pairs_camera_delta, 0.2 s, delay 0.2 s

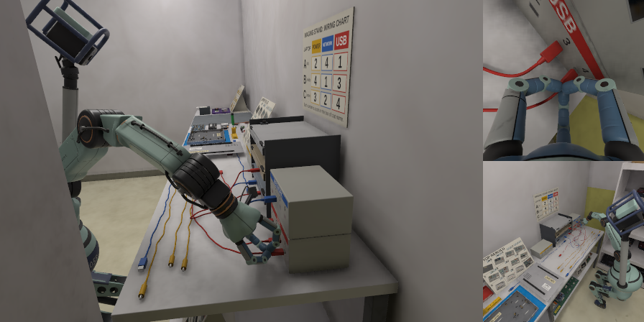R 66 212 666, 63 72 28, 39 2 -92, 1, tips 0 -11 133, 6 3 130, -7 5 133. Base. Camera 448, -6 -95 -31

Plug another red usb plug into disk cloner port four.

position x=+9 y=-1 z=+1 rotation rx=+0.0 ry=+0.0 rz=-0.2 grip=-1 thumb thumb_x=+0 thumb_y=+7 thumb_z=-5 index index_x=-5 index_y=-3 index_z=-3 middle middle_x=+10 middle_y=-6 middle_z=-7 | base forward=+0 left=+0 turn_left=+0.0
